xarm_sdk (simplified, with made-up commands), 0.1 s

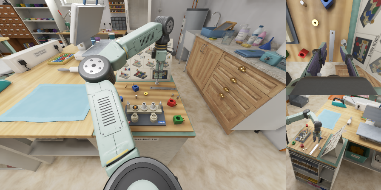R 768 -95 125, -1 0 -100, 100 0 -1, 41. Base. Head 0 43. Camera 239 0 434, 73 0 -68, 0 -100 0
arm.set_servo_cartesian([767.6, -95.2, 125.0, -179.3, -0.1, 89.9])
arm.set_gripper_position(288)
base.move(0.0, 0.0, 0.0)
head.move(-0.1, 43.0)

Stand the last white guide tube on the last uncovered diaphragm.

arm.set_servo_cartesian([804.6, -102.5, 98.1, -180.1, -0.2, 89.8])
base.move(0.0, 0.1, 0.0)
head.move(-0.2, 43.0)
